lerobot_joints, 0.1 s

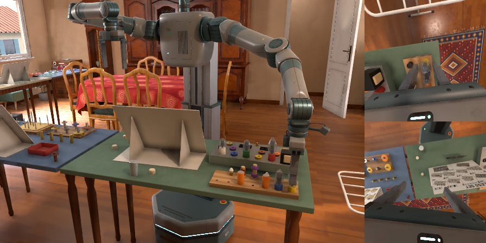R joints 106 32 -93 116 -76 89 -96, 512 -103 1235, 0 0 -100, 0 100 0, 128. L joints 64 66 -101 42 111 -59 -102, 501 783 873, 0 -1 -100, 96 28 -1, 48. Torso joints 880. Base. Camera 1522 1029 1394, -78 -56 -29, -58 81 -2
{"right_j1.pos": 105.7, "right_j2.pos": 31.7, "right_j3.pos": -93.5, "right_j4.pos": 115.9, "right_j5.pos": -76.0, "right_j6.pos": 88.5, "right_j7.pos": -96.3, "right_grip.pos": 100, "left_j1.pos": 63.9, "left_j2.pos": 65.5, "left_j3.pos": -101.3, "left_j4.pos": 41.8, "left_j5.pos": 110.9, "left_j6.pos": -59.1, "left_j7.pos": -102.3, "left_grip.pos": 38, "t1.pos": 879.9, "forward.pos": 0.0, "left.pos": 0.0, "turn_left.pos": 0.0}

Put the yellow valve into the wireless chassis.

{"right_j1.pos": 105.7, "right_j2.pos": 31.7, "right_j3.pos": -93.5, "right_j4.pos": 116.0, "right_j5.pos": -76.0, "right_j6.pos": 88.5, "right_j7.pos": -96.3, "right_grip.pos": 100, "left_j1.pos": 62.1, "left_j2.pos": 64.4, "left_j3.pos": -100.6, "left_j4.pos": 40.0, "left_j5.pos": 111.7, "left_j6.pos": -58.1, "left_j7.pos": -103.3, "left_grip.pos": 38, "t1.pos": 880.0, "forward.pos": 0.0, "left.pos": 0.0, "turn_left.pos": 0.0}
